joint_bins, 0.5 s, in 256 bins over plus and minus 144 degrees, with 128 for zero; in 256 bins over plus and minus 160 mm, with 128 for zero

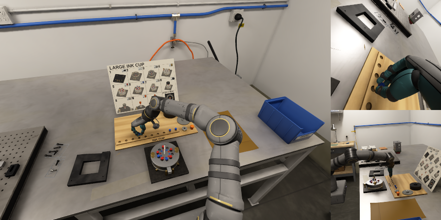R joints 36 61 64 79 -24 49 -58, 564 123 55, 0 0 -100, 30 96 0, 4, tips 13 29 104, 20 45 105, 5 47 105. Torso joints 580. Base. Camera 22 136 661, 73 -21 -65, -27 -96 0

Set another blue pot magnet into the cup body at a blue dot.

146 98 130 161 137 102 155 0 128 128 128 128 128 128 128 128 128 128 128 128 128
